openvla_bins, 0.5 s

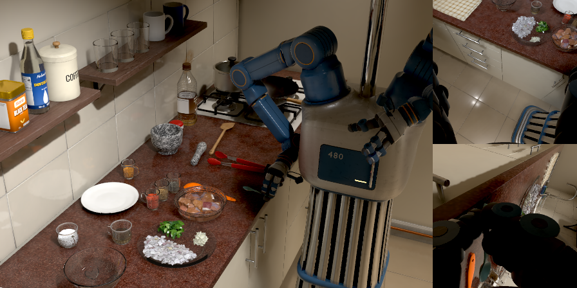R 179 165 2124, -46 74 -48, -8 -58 -81, 0, tips 0 -26 118, 15 -10 107, -15 -10 107. L 387 -11 1628, -85 49 18, -11 -50 86, 115, tips 0 72 116, 15 -71 117, -15 -71 117. Camera 1191, 1 -88 -47

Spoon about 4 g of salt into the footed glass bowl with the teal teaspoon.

61 83 81 109 148 124 1 128 128 128 128 128 128 128 128 128 128 128 128 128 128 128 255 128 128 128 128 128 128 128 128 128
